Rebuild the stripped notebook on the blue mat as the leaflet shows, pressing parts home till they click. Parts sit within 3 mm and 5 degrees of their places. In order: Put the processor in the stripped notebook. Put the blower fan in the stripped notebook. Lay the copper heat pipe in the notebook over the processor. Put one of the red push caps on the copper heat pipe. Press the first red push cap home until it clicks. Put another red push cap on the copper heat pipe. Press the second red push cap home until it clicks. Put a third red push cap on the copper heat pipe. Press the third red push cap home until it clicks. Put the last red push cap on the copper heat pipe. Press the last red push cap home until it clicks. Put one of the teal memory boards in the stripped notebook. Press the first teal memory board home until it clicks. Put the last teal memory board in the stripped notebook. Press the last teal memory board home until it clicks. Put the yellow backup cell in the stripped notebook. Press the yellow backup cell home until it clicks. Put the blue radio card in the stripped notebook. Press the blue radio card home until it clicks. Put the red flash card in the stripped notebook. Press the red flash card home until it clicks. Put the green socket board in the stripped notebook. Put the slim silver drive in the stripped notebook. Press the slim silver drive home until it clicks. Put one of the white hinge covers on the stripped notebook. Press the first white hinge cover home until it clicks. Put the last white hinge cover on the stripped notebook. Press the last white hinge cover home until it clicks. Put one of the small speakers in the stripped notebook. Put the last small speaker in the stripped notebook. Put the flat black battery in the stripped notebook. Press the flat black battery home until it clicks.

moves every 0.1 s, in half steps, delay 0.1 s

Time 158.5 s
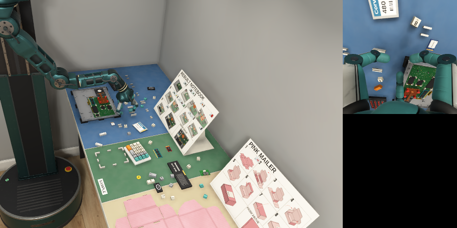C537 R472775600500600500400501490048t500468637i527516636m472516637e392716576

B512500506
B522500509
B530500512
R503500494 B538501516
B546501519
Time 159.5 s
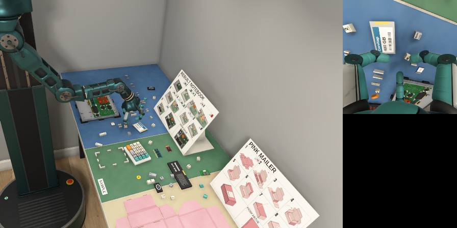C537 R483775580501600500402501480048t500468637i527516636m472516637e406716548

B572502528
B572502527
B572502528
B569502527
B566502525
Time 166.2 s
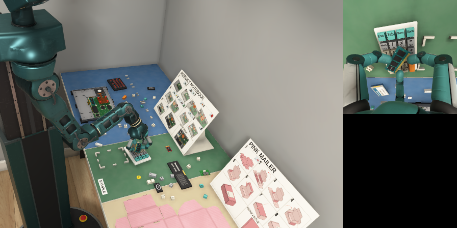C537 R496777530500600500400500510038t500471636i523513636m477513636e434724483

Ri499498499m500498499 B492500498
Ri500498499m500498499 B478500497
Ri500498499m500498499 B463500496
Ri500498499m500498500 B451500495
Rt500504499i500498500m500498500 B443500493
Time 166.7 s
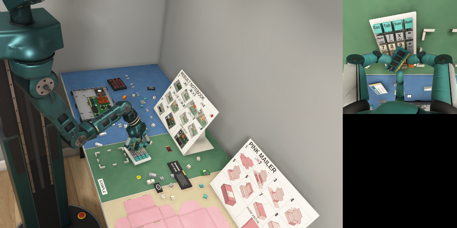C537 R492777535499600500401499510038t500471636i523513636m477513636e429724489

Ri500498500m500498500 B440500492
Rt500503499i500498500m500498500 B442500492
Ri500498499m500498499 B448500494
Ri500498499m500498499 B458500495
Ri500498499m500498499 B472500496
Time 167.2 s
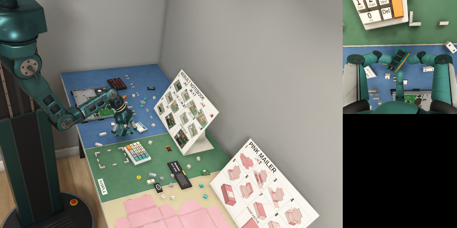C537 R473777558500600500401500512038t500471637i523513636m477513636e411724512

Ri500498500m500498500 B487500498
Rt500504498i500498500m500498500 B498500506
R505502493503500501500i500498500m500498500 B502500519
R503500496t500503498i500498499m500498499 B501500535
Ri500498499m500498499 B500500549
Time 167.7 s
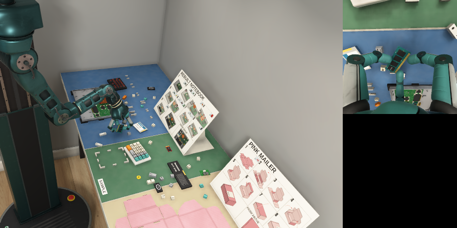C537 R469777564500600500401500511038t500471637i523513636m477513636e406724518

R495500507i500498499m500498499 B500500560
R496500506i500498500m500498500 B500500568
Ri500498500m500498500 B500500573
Rt500504498i500498500m500498500 B500500576
Ri500498500m500498500 B500500576
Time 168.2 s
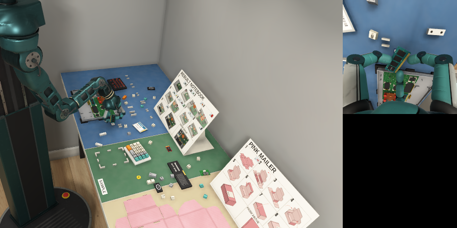C537 R454777584500600500401500489038t500471636i523513636m477513636e404724525

Ri500498500m500498500 B500500572
Ri500498499m500498499 B500500565
Ri500498499m500498499 B500500555
Ri500498499m500498499 B500500543
Ri500498500m500498500 B500500530
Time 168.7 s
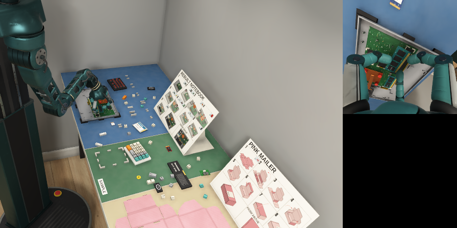C537 R433777602500600500406500465038t500471636i523513636m477513636e399724532

R502500498i500498500m500498500 B500500516
R502500498i500498500m500498500
Ri500498500m500498500
Ri500498500m500498500
Ri500498499m500498499
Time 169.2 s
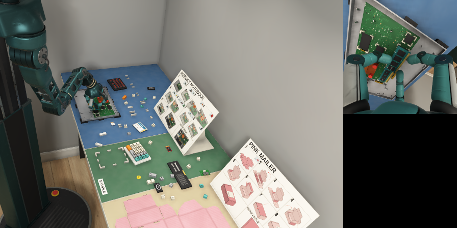C537 R428777605500600500409500459038t500471636i523513636m477513636e398724533

Ri500498499m500498499
Ri500498499m500498499
Ri500498500m500498500
Ri500498500m500498500
Ri500498500m500498500
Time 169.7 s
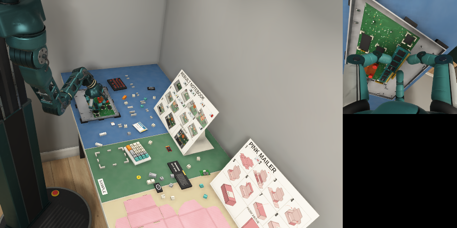C537 R428777605500600500409500459038t500471636i523513636m477513636e398724533

Ri500498500m500498500
R498500500i500498500m500498500
R494506504i500498500m500498500
R492512508i500498499m500498499
R494514506500498500500i500498499m500498499
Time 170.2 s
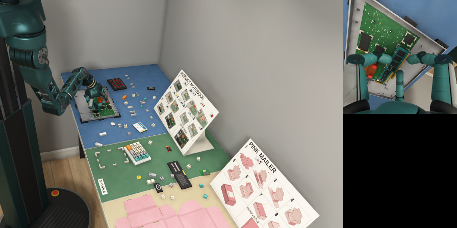C537 R428777605500600500409500459038t500471636i523513636m477513636e398724534

R498514502i500498499m500498499
R500512500i500498500m500498500
R500510498i500498500m500498500
R500506500i500498500m500498500
R500504500i500498500m500498500
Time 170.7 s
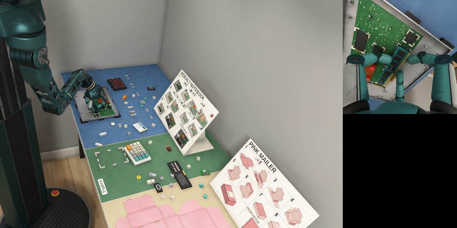C537 R427781606500600500409500459038t500471636i523513636m477513636e398724534

Ri500498500m500498500
Ri500498499m500498499
Ri500498499m500498499
Ri500498499m500498499
Ri500498500m500498500
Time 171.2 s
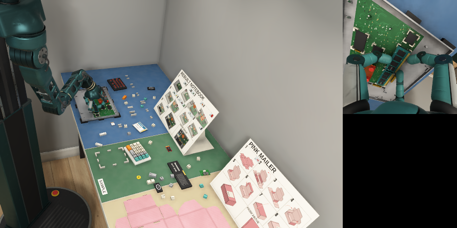C537 R427781606500600500409500459038t500471636i523513636m477513636e398724534

R500502500i500498500m500498500
R498504500i500498500m500498500
R498506500i500498500m500498500
Ri500498499m500498499
R500504500498502500500i500498499m500498499
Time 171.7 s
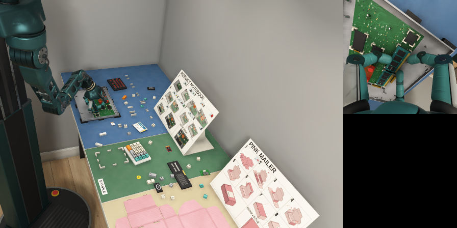C537 R427782606500600500409500459038t500471636i523513636m477513636e398724534

Ri500498499m500498499
R500500500500500500500i500498500m500498500
Ri500498500m500498500
Ri500498500m500498500
Ri500498500m500498500
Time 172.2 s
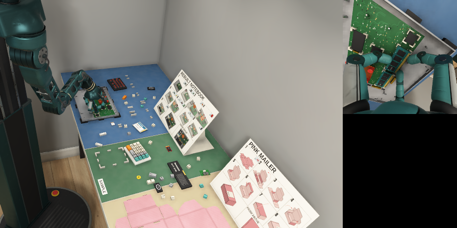C537 R427783606500600500409500459038t500471636i523513636m477513636e398724534

Rt500503499i500498500m500499500
Rt500501500i500499500
Rt500499500i501500500m499500500
Rt500498500i502501500m498501500
Rt500497500
